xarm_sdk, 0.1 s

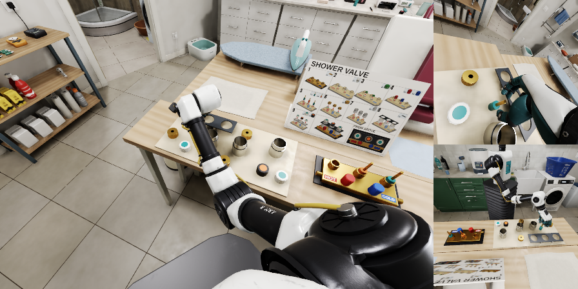R 595 -248 89, 0 0 -100, 98 -20 0, 36, tips 15 22 124, 24 73 125, 6 72 125, -10 40 66, -21 39 60. Base. Camera 81 -41 630, 54 -32 -78, -48 -88 2
arm.set_servo_cartesian([594.8, -247.9, 89.4, 180.0, -0.1, 78.6])
arm.set_gripper_position(314)
arm.move_thumb(15.3, 21.8, 124.0)
arm.move_index(24.3, 72.6, 125.2)
arm.move_middle(6.2, 72.1, 125.1)
arm.move_ring(-9.6, 39.9, 66.1)
arm.move_little(-21.4, 38.9, 59.6)
base.move(0.0, 0.0, 0.0)

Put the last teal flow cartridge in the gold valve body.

arm.set_servo_cartesian([595.5, -248.2, 59.8, 179.9, -0.2, 78.5])
arm.set_gripper_position(312)
arm.move_thumb(14.5, 21.9, 124.0)
arm.move_index(24.2, 72.6, 125.1)
arm.move_ring(-9.5, 40.2, 65.4)
arm.move_little(-21.1, 38.9, 59.6)
